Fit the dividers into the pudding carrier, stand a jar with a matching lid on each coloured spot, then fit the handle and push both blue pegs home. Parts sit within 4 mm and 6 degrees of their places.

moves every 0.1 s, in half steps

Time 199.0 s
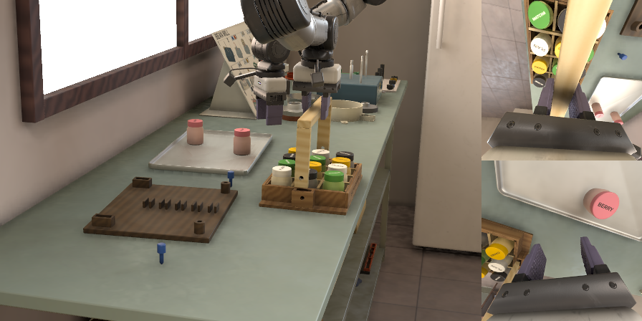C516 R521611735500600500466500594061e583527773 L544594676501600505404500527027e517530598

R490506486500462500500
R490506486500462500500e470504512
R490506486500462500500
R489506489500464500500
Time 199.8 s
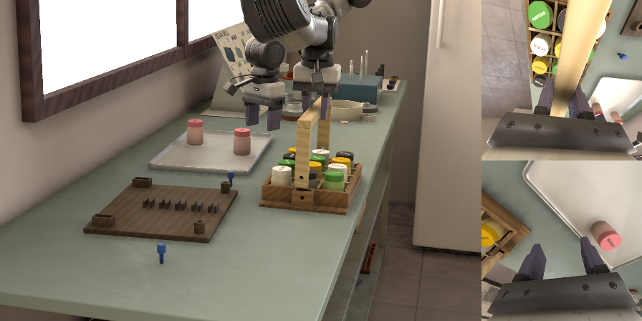C516 R517613730500600501428499569061e574529776 L544594676501600505404500527027e517530598

hold
hold
hold
L504502499499498498500
R500500500500498500500 L506504498
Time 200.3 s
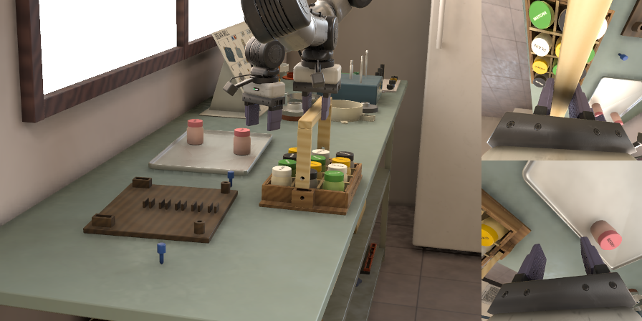C516 R518613730500600501428499570061e574529776 L544595676502600505404500526027e517530598

L506504498502498499500
hold
L500500500500500500500
hold
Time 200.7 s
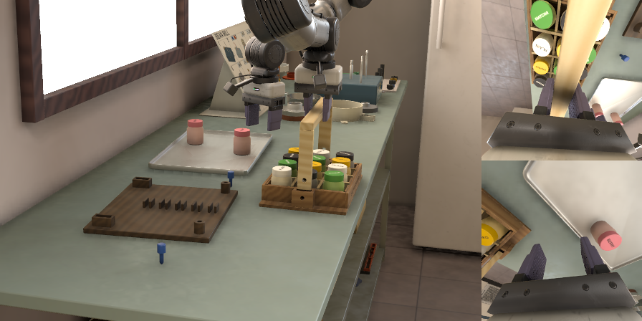C516 R518613730500600501427499569061e574529776 L545595676502600506403500526027e518530598

hold
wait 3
L498500501
L498502501
L498504501
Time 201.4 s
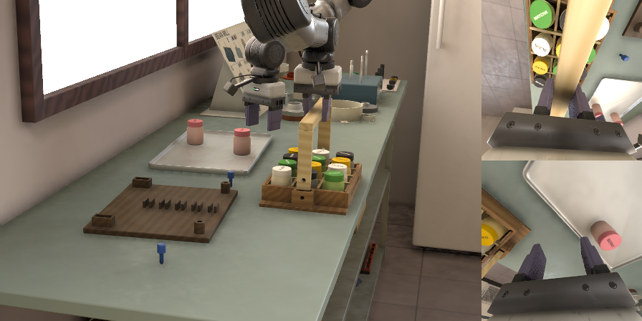C516 R517613730500600501428499569061e574529776 L545595676502600506403500526027e517530598

L500506500
L501506502
L500508500
L500510500
